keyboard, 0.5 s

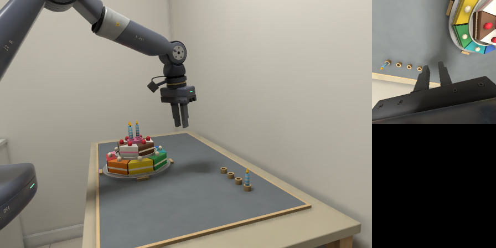R -22 155 833, 7 99 10, -78 -1 63, 22. Base. Camera 348, -1 19 98, 100 5 0

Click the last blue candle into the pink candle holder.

> d118 f42 s83 k1 q1
